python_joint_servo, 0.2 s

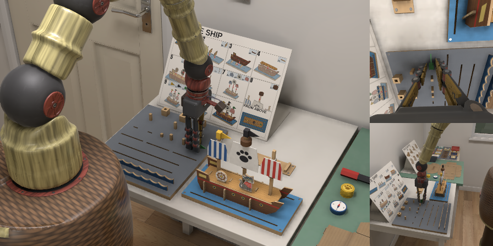R joints -7 48 31 79 5 22 -99, 615 81 28, -1 3 -100, -98 -20 0, 26. Torso joints 410. Base. Camera -508 -922 1207, 59 55 -59, 67 -74 -2
arm.servo_j([-0.121, 0.837, 0.548, 1.377, 0.086, 0.381, -1.735])
arm.gripper.move(0.026)
torso.move(0.410)
base.move(0.000, 0.000, 0.000)

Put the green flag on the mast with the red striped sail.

arm.servo_j([-0.119, 0.837, 0.548, 1.377, 0.087, 0.381, -1.738])
